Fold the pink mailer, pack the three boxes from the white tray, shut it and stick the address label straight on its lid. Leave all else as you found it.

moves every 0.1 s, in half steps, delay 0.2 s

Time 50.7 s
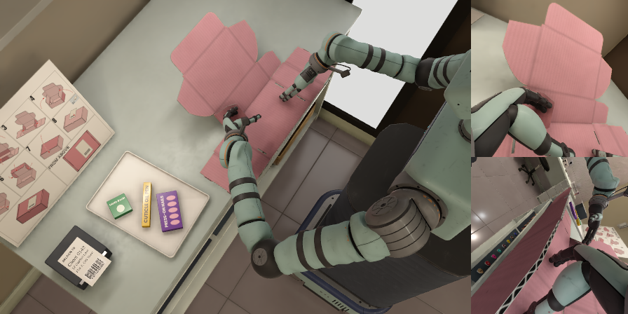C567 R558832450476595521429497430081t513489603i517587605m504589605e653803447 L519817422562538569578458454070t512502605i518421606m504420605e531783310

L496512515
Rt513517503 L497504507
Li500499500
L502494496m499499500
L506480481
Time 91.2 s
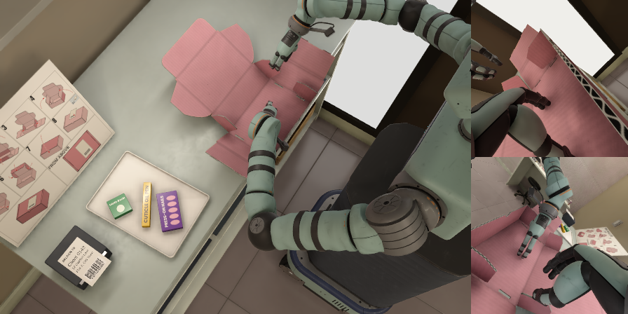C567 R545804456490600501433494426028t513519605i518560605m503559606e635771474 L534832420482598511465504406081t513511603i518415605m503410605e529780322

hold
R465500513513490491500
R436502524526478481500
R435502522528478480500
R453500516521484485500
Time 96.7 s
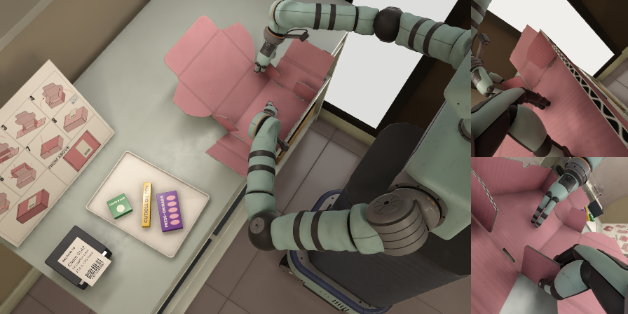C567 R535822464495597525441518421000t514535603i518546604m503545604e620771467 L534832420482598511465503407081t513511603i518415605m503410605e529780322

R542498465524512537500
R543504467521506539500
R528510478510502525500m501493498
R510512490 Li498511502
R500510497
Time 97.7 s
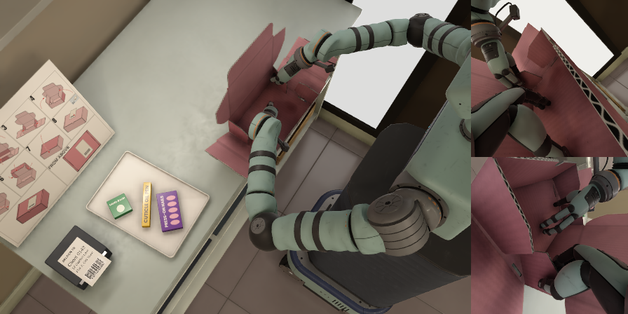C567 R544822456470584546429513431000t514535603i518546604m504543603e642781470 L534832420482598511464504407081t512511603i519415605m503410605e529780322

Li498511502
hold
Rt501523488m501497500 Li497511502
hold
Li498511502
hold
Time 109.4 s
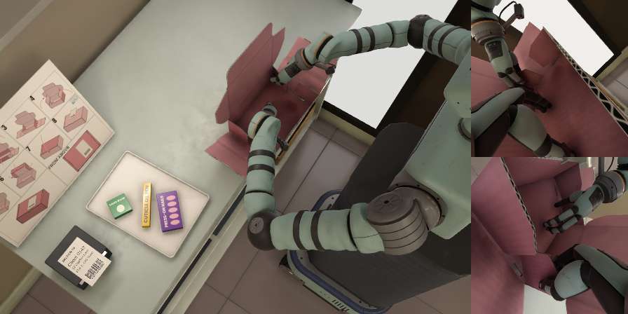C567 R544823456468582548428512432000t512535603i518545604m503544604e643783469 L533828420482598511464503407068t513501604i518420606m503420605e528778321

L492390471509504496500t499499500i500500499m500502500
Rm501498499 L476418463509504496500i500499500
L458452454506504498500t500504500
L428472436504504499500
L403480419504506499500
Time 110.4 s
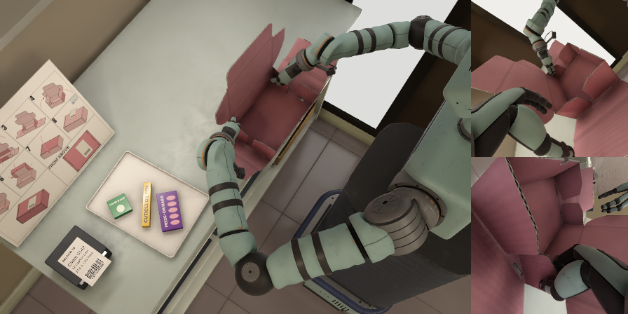C567 R544823456467581549428512432000t512535603i518545604m504545605e644783469 L501803387486596523457515411065t513500605i518422605m503422605e523760290

L452536409503506500500
L467560440502506499500
L483576473505504497500
Rt503521490 L503564505516500491500
L521538527525500487500
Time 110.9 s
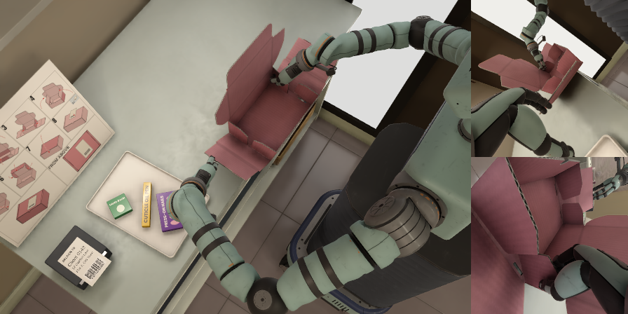C567 R544823456467581549428512432000t512535603i518545604m504545605e644783469 L490814367488595528452519415065t513500605i518422605m503422605e528763282

L528506536527500486500
L529478538524500485500
L528458536521500488500
L528446536517500490500
L531448540511500495500
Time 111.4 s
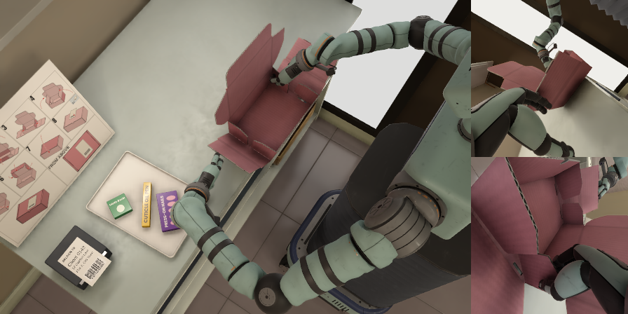C567 R544823456467581549428512432000t513535603i518545604m504545605e644783469 L496818375500588548456543421065t513500605i518422605m503422605e533776286

L533454543
L535466546
L538478549
L539490551500502500500
L538498549497504500500
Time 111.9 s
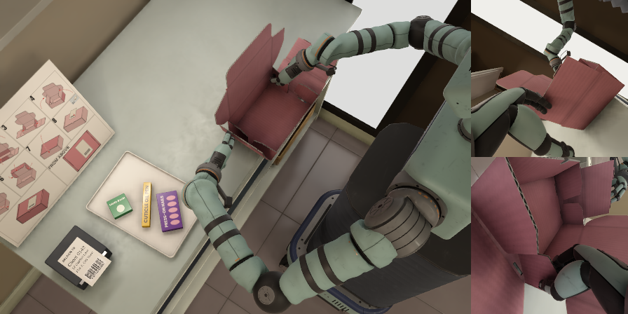C567 R544823456467581549428512432000t513535603i518545604m504545605e644783469 L505806388502584554458550424065t513500605i518422605m503422605e532775288

L530504542496504501500
L524504534496502501500
L514502517
L506498505
Le494494502
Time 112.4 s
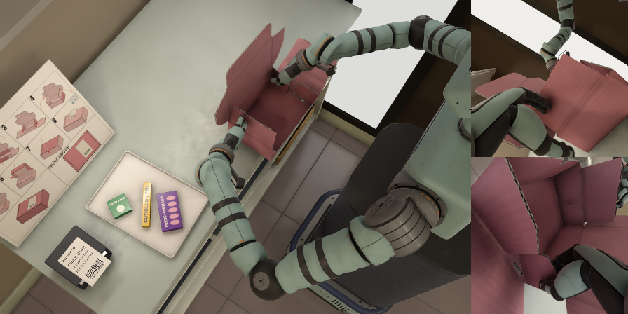C567 R544823456467581549428512432000t513535603i518545604m504545605e644783469 L512807398503586551456547424065t513500605i517423606m503422605e530776294

hold
Rt504521490m500497499
Li501498500
R503510500 Li501498499
R503514500 Li501497499
R504514502
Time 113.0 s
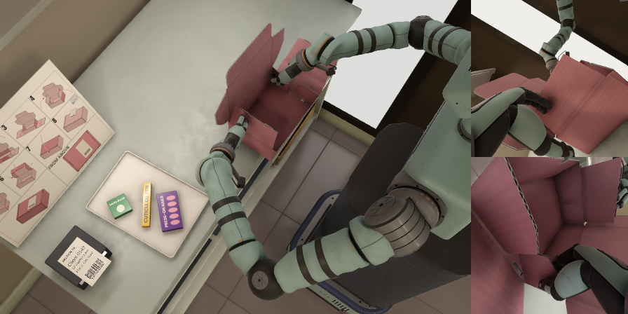C567 R544823456467581549428512432000t513534603i518544603m504545605e644783469 L512807398503586551456547424065t513500605i518423606m503422605e529776294

R506514501503500500500
R506514501504500502500
R506512501502500503500
R503512500501500502500
hold
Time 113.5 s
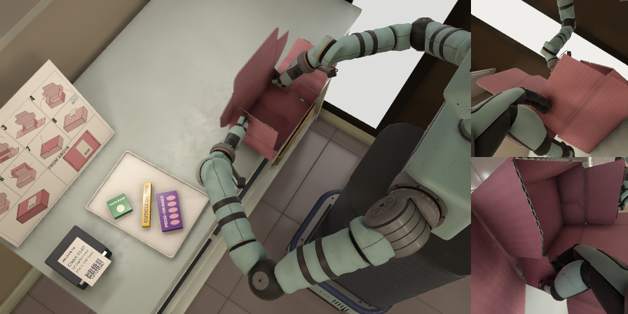C567 R545823455465579550428511432000t513534603i518544603m504544605e646785468 L512807398503586551456547424065t513500605i518422605m503422605e529776294

Li499497500
hold
hold
hold
R501510504498500494500
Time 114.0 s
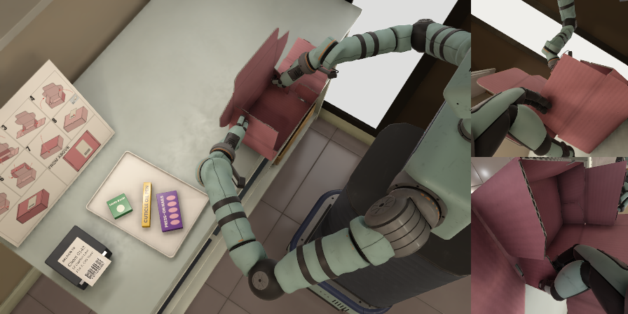C567 R545823455464578551427511432000t513534603i518544603m504544605e646785468 L512807398503586551456547424065t513500605i518422605m503422605e529776294

hold
R501510504497500495500 Li500498500
hold
hold
R501510504
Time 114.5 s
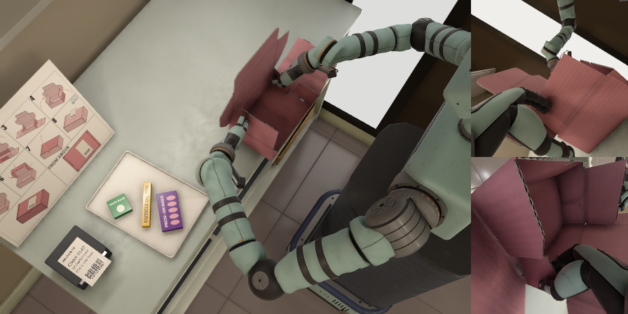C567 R545823455465580550428511432000t513534603i518544603m504544605e646784468 L512807398503586551456547424066t513500605i518421605m503422605e529776294

R499508506t505522490m500498500
R499506506
R499506506
Li500499500
hold
hold
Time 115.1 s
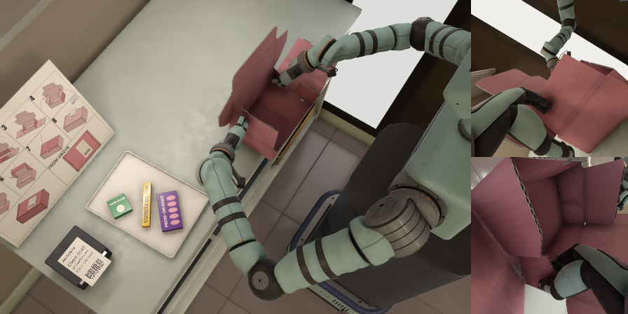C567 R544823455466580550428511432000t514534603i518544603m504544605e645784468 L512807398503586551456547424065t513500605i518422606m503422605e529776294

L507502507
L515506514i500499499
L518508519498502501500
L521512522
L521516527497504502500
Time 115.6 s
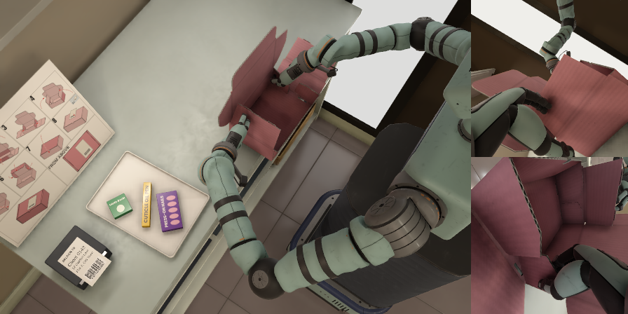C567 R544823455466580550428511432000t514534603i518544603m504544605e645784468 L514808400503586551456547424065t513500605i517422605m503422605e529776295

L520520528496506505500
L523526525495508506500i501498500
L526528519493508510500t500499500i501504501m500503500
L526532506486506515500t500493500i501511501m500508500
L525534494479504519500t500489500i501513501m500512500
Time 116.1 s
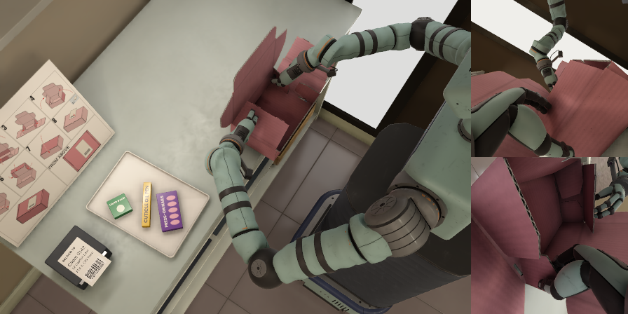C567 R544823455466580550428511432000t514534603i518544603m504544605e645784468 L520814407502588548449542425065t513500605i517422605m503422605e529779302

R500508503 L518534487471502525500t500490500i501511500m500512500
Rm500496498 L507534485466500529500t500490500i501498500m500512500
L497534490469498529500t500491500m500504500
L494530495474498526500t500497500m500498500
L494518499483500514500t500497500
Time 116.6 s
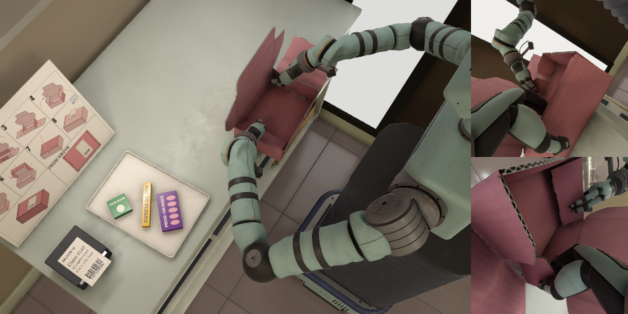C567 R544823455466580550428511432000t513534603i518544603m503545605e645784468 L523823404484595527442513420042t513487605i518429606m503436606e526774303

R501508504 L496508501493500505500t500496499i500498499
hold
Lt500496500
hold
Lt500498500
Lt500497500
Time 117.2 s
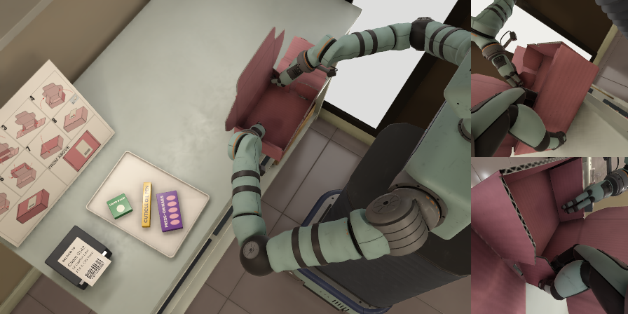C567 R544823455466580549428511432000t513534603i518544603m503545605e645784468 L522827403474595518442500419038t513480604i518424605m503433605e524772307

Lt500497500
Lt500497500
Lt499497500
hold
Lt500498500
Lt500498500
Lt500497500
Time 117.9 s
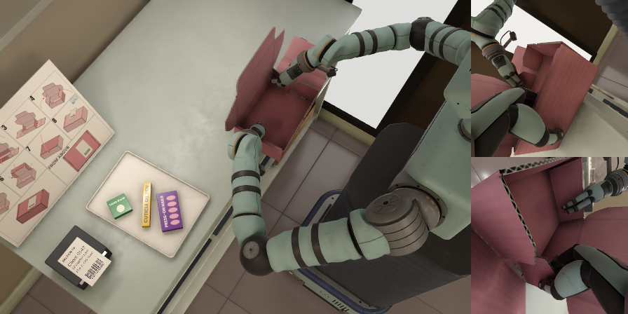C567 R544823455466580549428511432000t513534603i518544603m503545605e645784468 L522827403474595518442500419032t513474604i518424605m503433605e524772307

Lt500497500
Lt500497500
Lt500497500
Lt500497500
Lt500497500
Lt500497499i499506501m500502500
Lt501486494i499513500m501506499
Lt503477488i499519498m501509498
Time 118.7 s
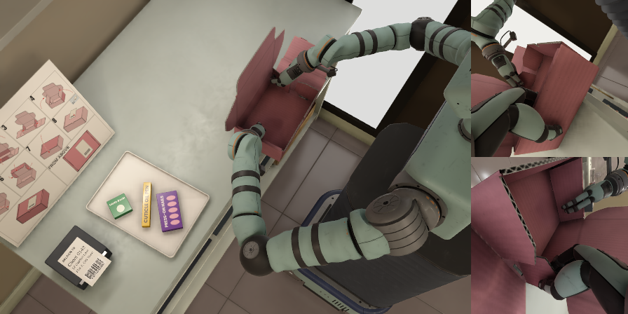C567 R544823455466580549428511432000t513534603i518544603m503545605e645784468 L522827403474595518442500419028t513469605i518424605m503433605e524772307

Lt503475487i500517498m500509498
L501498502502500499500t503476488i500516498m500510498
L503498500507500495500
L500498500511500492500
L500498500515500490500t503476487i500514497
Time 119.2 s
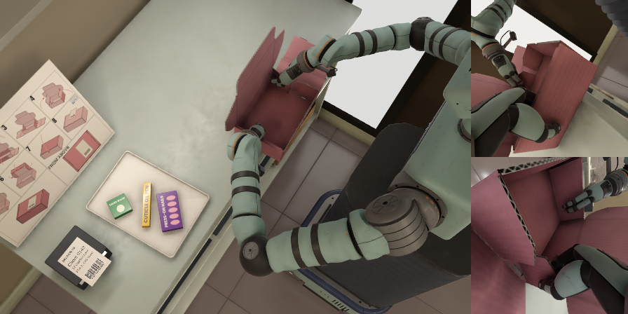C567 R544823455466580550428511432000t513534603i518544603m503545605e645784468 L522827403475595519442501419018t513466603i517434605m503436604e525773306

L500498500518500487500
L500498500516500488500
L501498502513500491500
L502498503t503480490m500508498
hold
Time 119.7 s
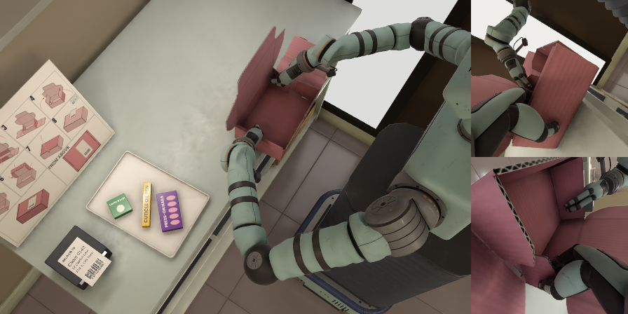C567 R544823455466580550428511432000t513534603i518544603m503544605e645784468 L522827402485593532443518420011t513462602i518438605m504439604e528777301

hold
L502496503502500499500
hold
hold
L505496507508490494500
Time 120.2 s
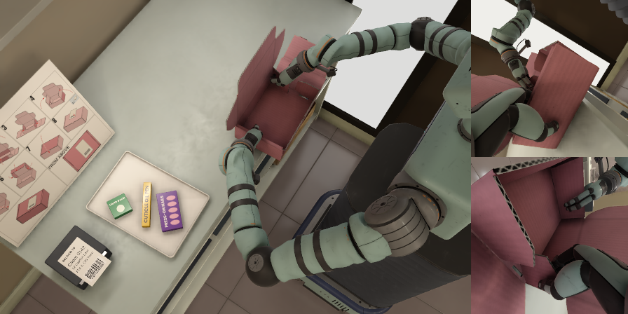C567 R544823456466580550428511432000t513534603i518544603m503544605e645784468 L522827403486593534443520420010t512462602i518439605m504440604e528777301

L505496511514482492500
L504496509511486495500
L505496507t506480490i499506499
hold
Rt504522488m500498499
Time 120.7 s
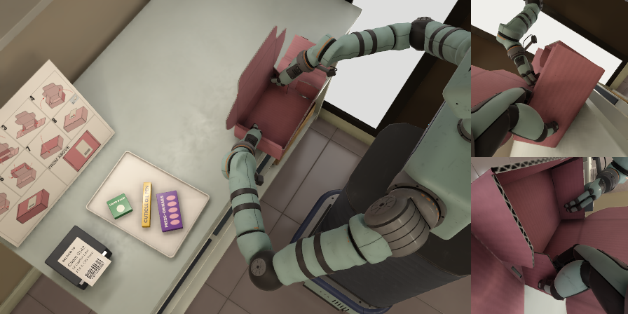C567 R544823456466580550428511432000t513534603i518544603m503544604e645784468 L522828403486592537452526417009t511462602i518441604m504440604e530779299

hold
hold
L506500505496500508500t506486493i500502499m500504498
L507504507490500517500t506490496i500499500m499502499
L507508507485500523500t506493497i500497500m499501499
L509512509482498527500t505495499i500497501
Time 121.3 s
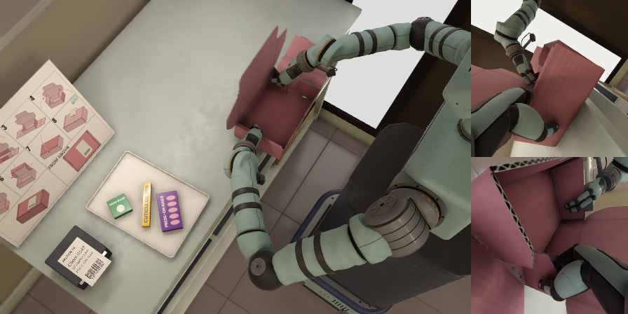C567 R544823456466580550427511432000t514534603i518544603m503543604e645784468 L522828404480592534450520416010t512462602i518440605m504440604e529778300

L507516507485498523500t505497499m500500501
L506516505488498518500t502496498i500498500m501499501
L503516505491498511500t502496499
Lt503496499i500498500m500499500
hold
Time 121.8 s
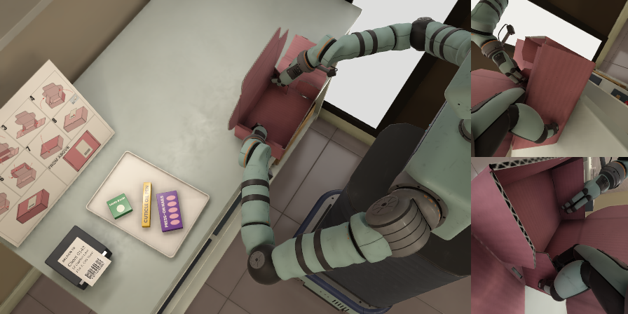C567 R544823456466580550427511432000t514534603i518544603m503543604e645784468 L522829404462590523450501413014t510464602i518436605m504439604e529778303

Lt504497499
Rt503522490m500499500 Lt504497500i500499500
hold
Lt504496500
L502514503502500506500t504494499i500501500
L501518502505500511500t504494498
hold
R498498501500500500500 L500498500498500497500
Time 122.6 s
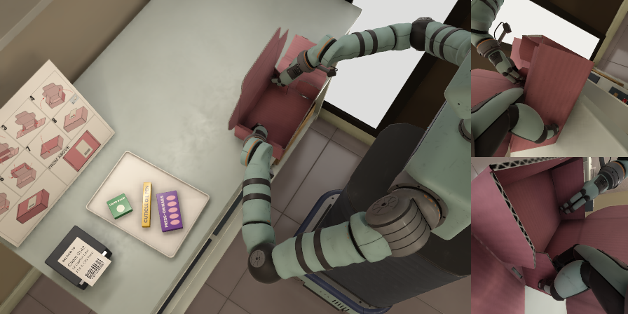C567 R545823456466580550427511432000t514534603i518544603m503544605e645784468 L522829404461589523450500413016t510465603i518435605m503438604e529779304

hold
R500500500 L500502503t503493498i500502500m500501500
hold
hold
hold
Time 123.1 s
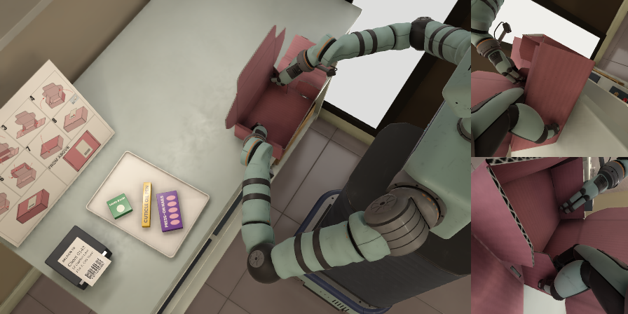C567 R544823456465579550427511432000t514534603i518544604m503544605e646784468 L522829404461589522451500413015t511465603i518436605m503439604e529779303

hold
L503504500
L503508500502502503500t503491497i500501499m500501500
L504512499503502505500
L504516499502502506500t503489497i500502500m500502500
L504520499502502506500
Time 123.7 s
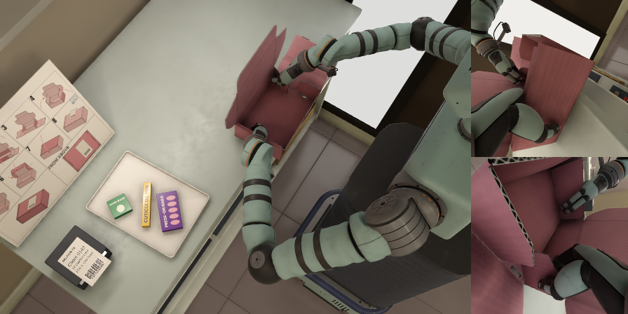C567 R545823456465579550427511432000t514534603i518544604m503544605e646784468 L522829404460588524450500413013t511465603i518438605m503440604e530780303

L503524498505502507500
Rt501522490m500498499 L502528499
L502530499503502508500
R496502501
hold
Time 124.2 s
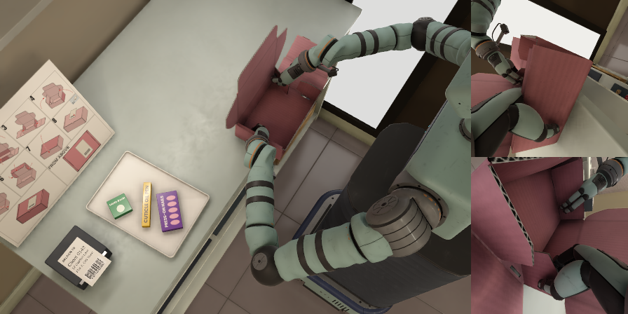C567 R545823456465579550427511432000t514534603i518544604m503544605e646784468 L523829404458587525450500413013t510466604i518440605m503441604e530781303

hold
L499526498
L499522498503502505500t505481492i500505499m500503499
L497518500502502503500t506474487i500510497m500506498
L497514500i500510497
L497512500502502503500t506473486i499511497m501508498
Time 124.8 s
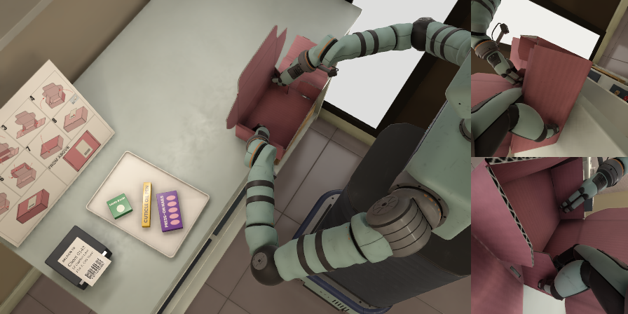C567 R545823456465579550427511432000t514534604i518544604m503544605e645784468 L523829404459588524450500413011t510465603i518441605m503442604e530780303

L498510501t506473486
hold
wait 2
L498514501t505477489i500508498m500506498
L500516500503502505500t505479491i500506499m500505499
L500520500505502507500t505481492i500505499m500504499
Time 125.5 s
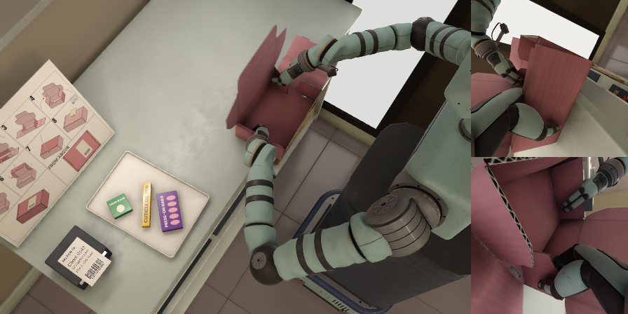C567 R545823456465579550427511432000t514534604i518545604m503544605e645784468 L523829404458588523450500413010t510464603i517442604m504442604e530780303

L500524500t504482493i500504499
L499528498503504505500t504483493i500503499
L499530498505504507500m500503499
Lt504483493i500502499
Lt504484494i500502500
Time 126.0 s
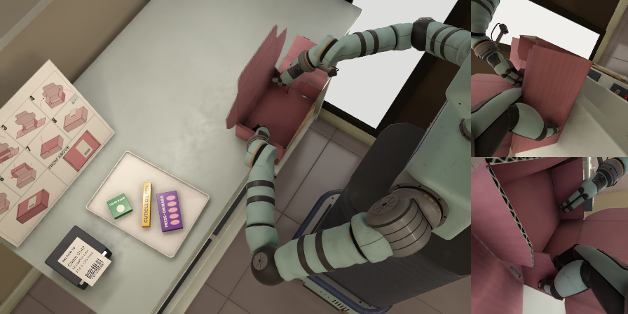C567 R545823456465579550427511432000t514534604i518545604m503544605e645784468 L523829404457587524450500413011t510465604i518442604m504442604e530781303

hold
Li500502500
Lt505481492i500504499m500503499
L496526498503502505500t506473486i500510497m500506498
L496522498t507472485m500507498
L497518500502504503500i499510497
Rt500522489 L497514500
L496512501502502503500
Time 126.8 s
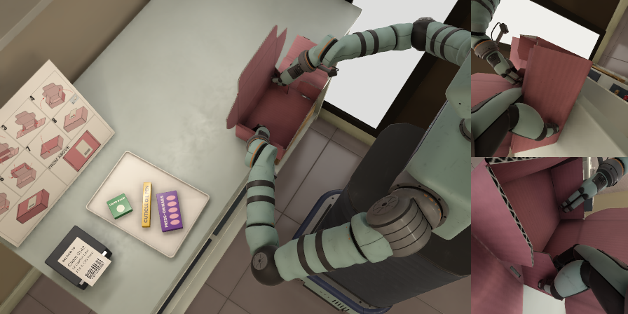C567 R545823456465579550427511432000t514534604i518545604m503544605e645784468 L523829404458588523450499413010t510464604i518442604m503442604e530780303

L497510500
L497510500504502502500
L498510501
hold
hold
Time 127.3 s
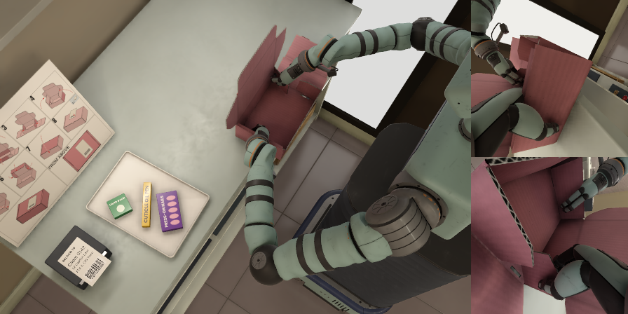C567 R545823456465579550427511432000t513534603i518545604m503544605e645784468 L523829404458588523450499413009t510464604i517442604m503442604e530780303

L500514500t506475487i500509498m500506498
L500516500503502505500t505476488i500508498
L500520500t505477489i500507498m500505498
L500524500505504504500
L499526498506504505500t505478490i500506499
L499528498505502507500
L499530498
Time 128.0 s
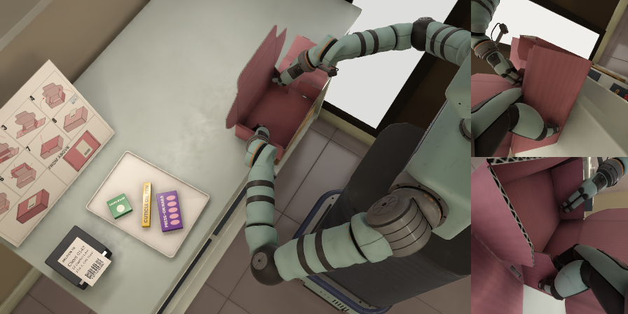C567 R545823456465579550427511432000t513534603i518545604m503544605e645784468 L523829404457587524450500413010t510465604i517442604m503443604e530780303

Lt505478490
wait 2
L497526500t507473486i500509497m501506498
L497522500503504505500t507472485i500510497
L497518500502504503500
L497514500
L499512498504502502500
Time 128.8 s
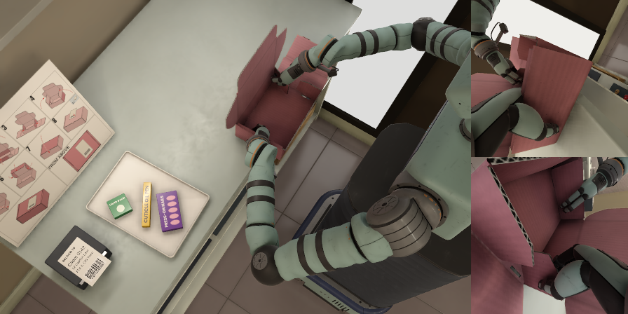C567 R545823456465579550427511432000t513534603i518545604m503544605e645784468 L523829404458588523450499413009t510465604i518443604m504443604e530780303

L499510498503502500500m500507498
hold
hold
L500510500
hold
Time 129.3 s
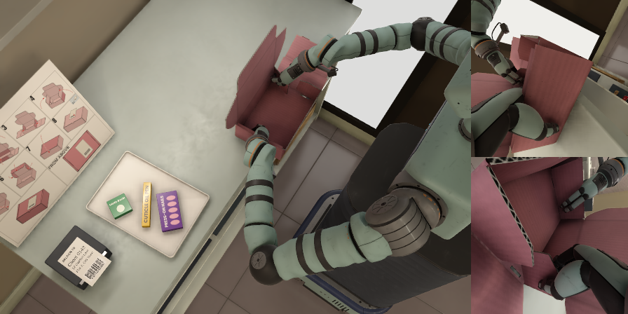C567 R545823456465579550427511432000t513534603i518545604m503544605e645784468 L523829404458588523451500413009t510464604i518443604m504443604e530780303

hold
L500512500
L501516502
L501520502
L502522503
L502524503
L502526503
hold
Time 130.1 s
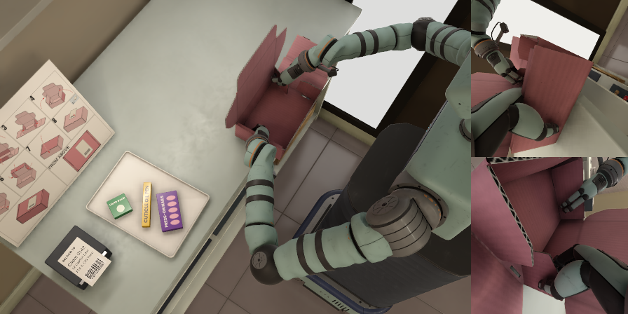C567 R545823456465579550427511432000t513534603i518545604m503544605e645784468 L523829404458588523451500413009t509465604i518443604m504443604e530780303

hold
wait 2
L498526501
hold
hold
Lt506477490i499505499m500504499
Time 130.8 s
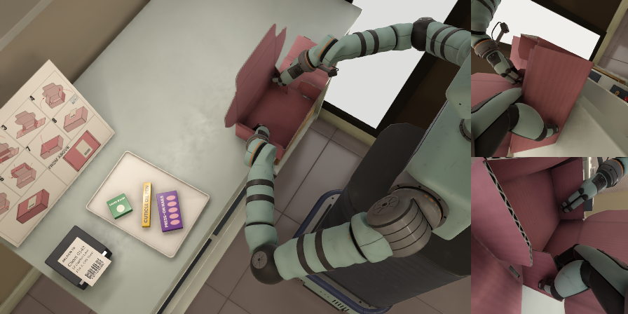C567 R545822456465579550427511432000t513534603i518545604m503544605e646784468 L523829404459588523451500413009t509465604i518443604m504443604e530780303

Lt506481492i500502499m500503499
Lt505484494i500501500m500502500
L498524501t505486495i500499500m500501500
Lt505487496i500498501
Lt505488496i500498500m500501500
Lt505489496i500498500m500500499
Lt505489497
Lm501500500
Lt505490497i500499500
L497522500500502503500m500500501
L497520500492502496500
L497518502485502489500
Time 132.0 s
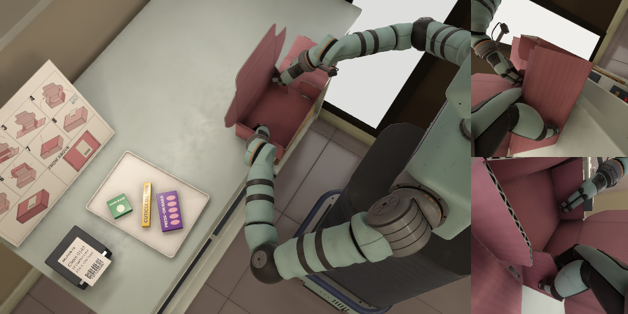C567 R545822456465579550427511432000t513534603i518545604m503544605e645784468 L523830405459589523450500413013t509466604i517439604m504442604e530780304

L496514505479502481500
L496510505474502477500
L497506507475502479500t506492498
L501506504480502482500
Li500499500
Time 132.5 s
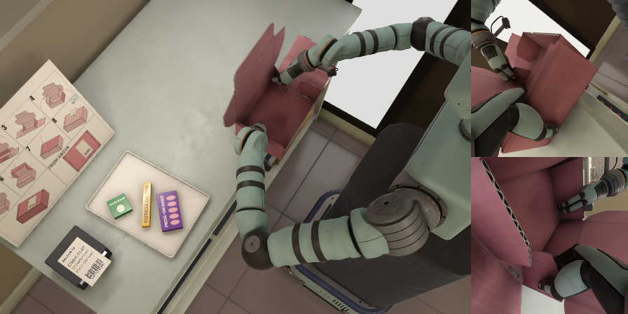C567 R545822456465579550427511432000t513534603i518545604m503544605e645784468 L523830405475597505448491415012t509465604i517439604m503442605e524773312

L503508500495500496500
hold
hold
Lt504488496i500502500m500501500
Lt505480492i500508499m500504499
L502508499503500498500t507472486i500514497m500507498
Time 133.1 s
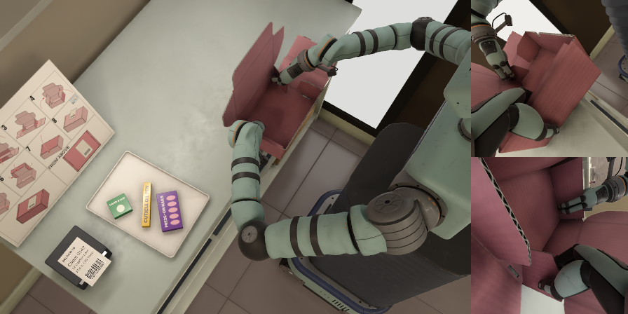C567 R545822456465579550427511432000t513534603i518545604m503544605e646784469 L523830405479598501448489415013t509465604i517438605m503442604e523772315

L502508499508500494500t507472485
L502508499509500491500t507472486m500508498
L502506499511500492500i499509497m500507498
L502504499511502492500
L502504499511502492500m501508497
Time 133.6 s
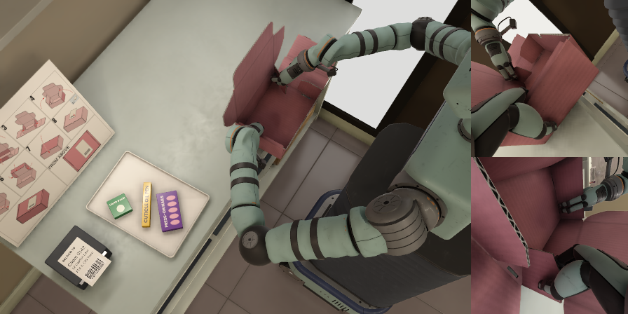C567 R544822456465579550427511432000t513534604i518545604m503543605e646784469 L523830404483598506448496415004t509460603i518444604m503444604e524773312

L502506499510500493500i500510497
L500506497508500494500
hold
hold
R500504497 L503506500505500507500
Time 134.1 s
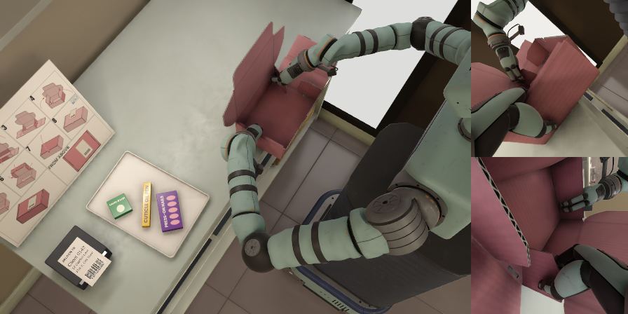C567 R545822456465579550427511432000t513534603i518545604m503543605e646784469 L523830404488598514448506415004t509460603i518444604m504443604e526775309

L506508501507500517500
R502506496 L507512500507502524500
R503506498 L507514500510502527500
R503506498 L507516500510500527500
L508518501507500524500
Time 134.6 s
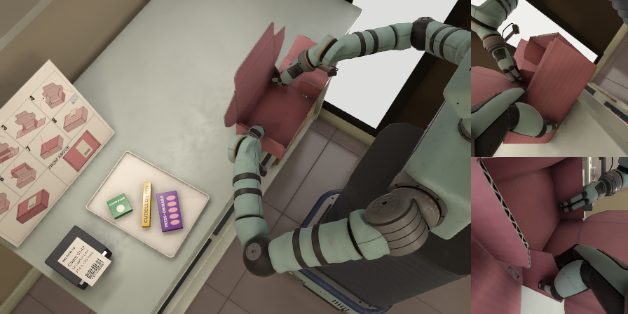C567 R545822456465579550427511432000t513534603i518545604m503543605e646784469 L523830404474595519448503415004t511460603i518443604m505443605e527776306

L506520501507502520500
R500510500
hold
hold
hold
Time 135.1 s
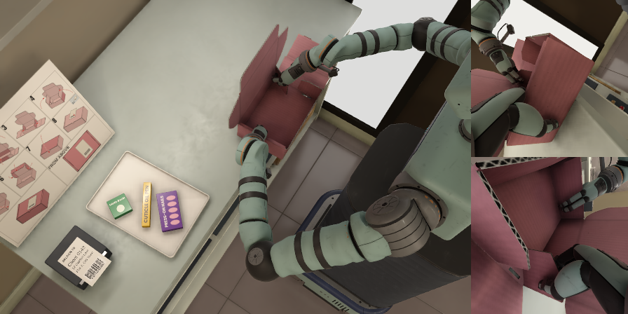C567 R545822456465579550427511432000t513534603i518545604m503543604e646784469 L523830404469593521448502415004t513460603i519443604m505443605e528777305

Re499510491
Re501536467
R498506501e501556443
Re499562430
Re494560423
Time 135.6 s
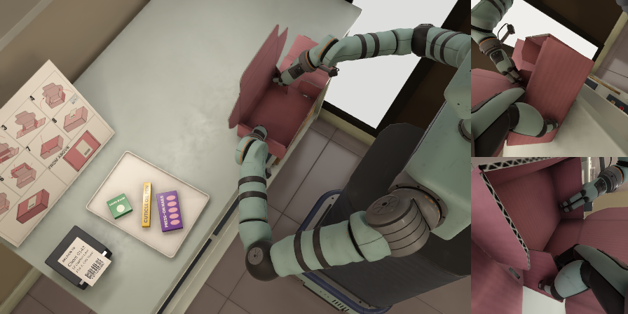C567 R545822456465579550427511432000t513534603i518545604m503543604e647788466 L523830404469593521448502415004t513460603i519443604m505443605e527777305

Re489554419
R500508500e490534441
Re493512473
hold
hold
